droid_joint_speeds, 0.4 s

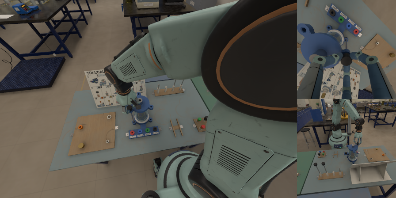R joints -38 12 113 -4 50 -55, 332 258 232, 0 1 -100, -10 100 1, 23, tips 0 -19 146, 17 8 146, -17 11 146. Torso joints 304. Base. Camera 41 198 718, 56 -9 -82, -16 -99 0

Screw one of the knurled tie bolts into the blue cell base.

[-0.01, 0.01, -0.02, -0.02, 0.01, 2.22, 0.95, 0.000, 0.000, 0.000, 0.000, 0.003, 0.002, 0.000, 0.000, 0.000, 0.000, 0.000, 0.000, 0.000]
